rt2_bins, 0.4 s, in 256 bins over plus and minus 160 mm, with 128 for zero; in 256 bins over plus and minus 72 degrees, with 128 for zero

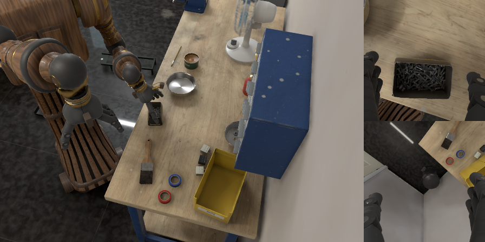R 679 11 521, 0 0 -100, 0 100 0, 126, tips 0 -75 145, 23 74 147, 0 74 147, -23 74 147. L 359 350 69, 22 34 -91, 88 -47 4, 126, tips 0 76 145, 23 -74 147, 0 -74 147, -23 -74 147. Camera 1220 -35 1253, -50 31 -81, 50 86 1

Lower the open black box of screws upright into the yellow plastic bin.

0 128 128 128 128 128 128 0 128 128 128 128 128 128 128 128 128 128 128 128 126 122 103 128 128 128 0 128 128 128 128 128 128 128 128 128 128 128 128
